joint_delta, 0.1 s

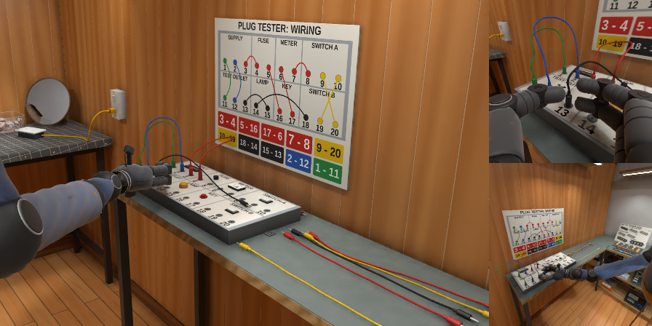R joints 20 24 -70 94 19 -7 119, 705 180 89, 71 69 -14, 70 -72 0, 13, tips 0 -19 159, 15 17 160, -15 17 160. Torso joints 929. Base. Camera 244 -1148 546, 47 83 -30, 87 -49 1

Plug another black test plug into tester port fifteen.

R501545505550472497511501t500500500i500500500m500500500 B500500500
